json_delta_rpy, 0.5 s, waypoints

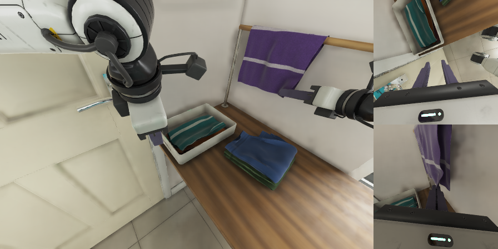R 592 -344 221, 90 24 -35, 13 -94 -30, 2. L 407 80 211, 34 6 -94, -88 -33 -34, 38. Base. Head 0 42. Camera 154 0 468, 74 0 -67, 0 -100 0

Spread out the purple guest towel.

{"right": {"position": {"x": -20.3, "y": 16.3, "z": 30.7}, "rotation": {"roll": 17.8, "pitch": 3.7, "yaw": -4.6}, "grip": 0.00}, "base": {"forward": -0.2, "left": 0.0, "turn_left": 0.0}, "head": {"pan": -0.1, "tilt": -0.1}}
